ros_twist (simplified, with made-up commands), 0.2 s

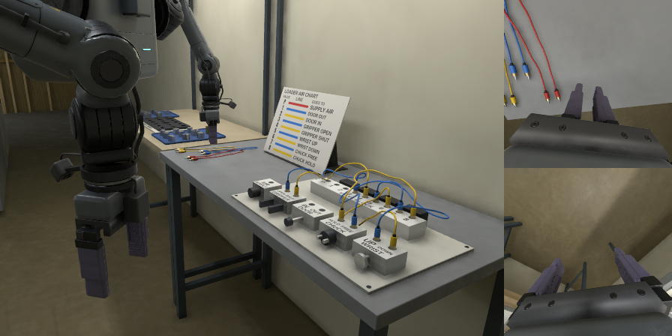R 261 -383 157, 0 0 -100, 0 100 0, 94. L 65 600 105, 3 1 -100, 43 -90 0, 22. Base. Camera 549 -805 456, -21 93 -30, 97 23 1

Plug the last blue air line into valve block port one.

right_twist: {linear: {x: 0.000, y: 0.000, z: 0.000}, angular: {x: 0.00, y: 0.00, z: 0.00}}
right_gripper: {position: 0.094}
left_twist: {linear: {x: -0.148, y: 0.087, z: -0.024}, angular: {x: -0.30, y: 0.58, z: 0.27}}
left_gripper: {position: 0.022}
cmd_vel: {linear: {x: 0.000, y: 0.000}, angular: {z: 0.00}}
